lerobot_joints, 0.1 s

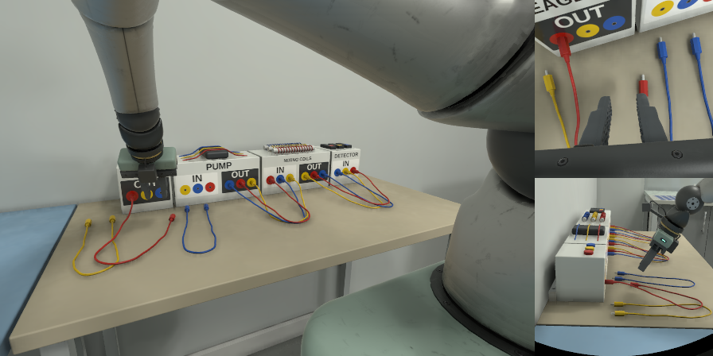R joints -66 60 -55 90 47 30 14, 640 278 865, 49 -11 -87, -22 -97 0, 26. Torso joints 498. Camera -57 323 1072, 87 -42 -25, -44 -90 1
{"j1.pos": -66.0, "j2.pos": 60.1, "j3.pos": -54.9, "j4.pos": 90.1, "j5.pos": 47.0, "j6.pos": 30.4, "j7.pos": 14.0, "grip.pos": 24, "t1.pos": 498.1}

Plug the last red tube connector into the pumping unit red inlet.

{"j1.pos": -68.6, "j2.pos": 59.5, "j3.pos": -56.4, "j4.pos": 94.8, "j5.pos": 47.0, "j6.pos": 29.8, "j7.pos": 16.9, "grip.pos": 24, "t1.pos": 498.1}
